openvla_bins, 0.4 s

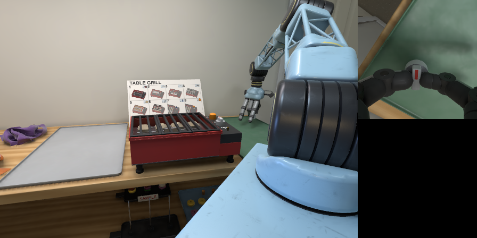R 453 -22 1159, 0 95 30, -67 22 -71, 7, tips 0 -18 157, 30 108 170, 0 12 159, -30 102 174. Base. Camera 372, 0 -95 -30

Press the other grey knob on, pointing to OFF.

100 124 77 128 222 157 0 128 128 128 128 128 128 128 128 128 128 128 128 128 128 128
